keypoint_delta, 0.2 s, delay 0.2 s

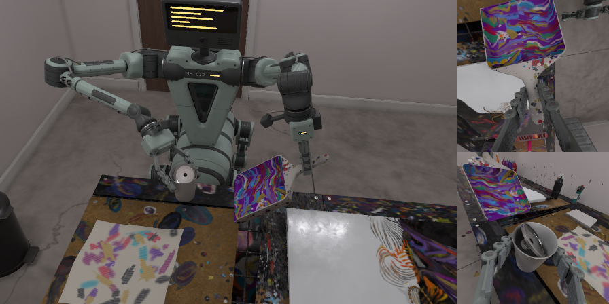R -90 782 791, 59 43 -69, -76 1 -65, 73. L 230 658 737, 27 96 0, 1 0 100, 23. Camera 873, 3 65 76, 100 -5 0

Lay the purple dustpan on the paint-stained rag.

R456502500495503497501503503 L489542506442508494456508515
